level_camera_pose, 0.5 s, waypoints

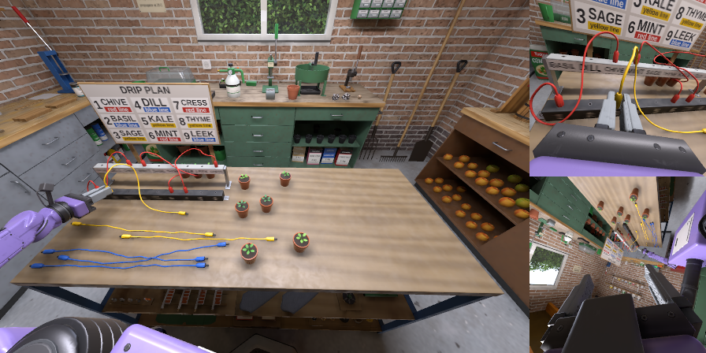R 422 46 72, -65 51 56, -37 44 -82, 94. L -620 500 473, 26 26 93, 96 -1 -27, 14. Base. Head 15 42. Camera 607, 0 67 74, 100 0 0
R605511268435551556463544418094 L345625368526526593596499473014 B500500500 E500500

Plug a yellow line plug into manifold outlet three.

L350633381526526593596499474000
